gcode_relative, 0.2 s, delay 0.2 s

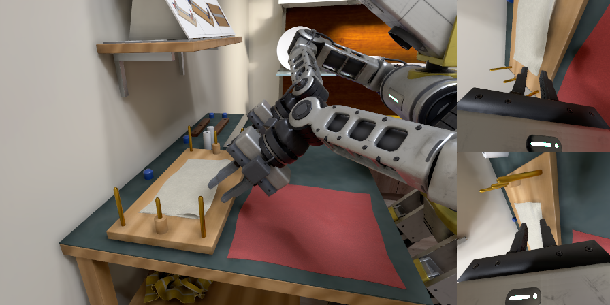R 465 100 74, 75 0 -66, -66 0 -75, 26. L 464 298 72, 75 0 -67, -67 0 -75, 26. Base. Camera 335 738 342, 23 -89 -39, -97 -23 -3

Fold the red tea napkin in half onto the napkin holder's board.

T1 G91 G1 X-0.5 Y-0.8 Z0.3
